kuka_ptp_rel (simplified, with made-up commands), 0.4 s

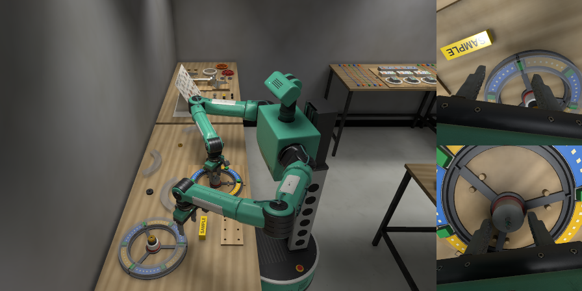R joints 92 23 -96 123 -91 84 -33, 406 -17 64, 0 1 -100, 73 69 0, 57. L joints 114 56 -116 103 -78 81 1, 578 338 128, 0 0 -100, 66 75 0, 73. Torso joints 588. Base. Camera 577 1145 1104, -13 -80 -58, -99 17 -1

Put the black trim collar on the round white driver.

R: PTP_REL {A1 1.19, A2 0.17, A3 2.25, A4 -11.38, A5 3.19, A6 2.28, A7 -17.02}
L: PTP_REL {A1 -0.03, A2 -0.03, A3 0.00, A4 -0.08, A5 0.02, A6 0.00, A7 -0.05}
